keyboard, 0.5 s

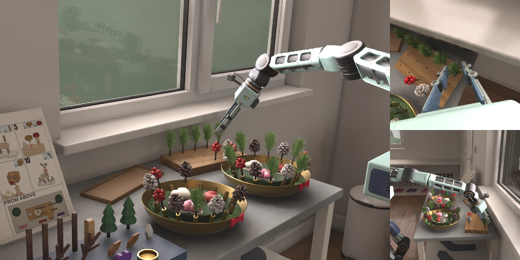R 121 497 1762, -53 85 5, 9 0 100, 38. Base. Camera 596, 2 28 96, 100 -6 0

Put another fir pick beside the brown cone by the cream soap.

> r21 x4
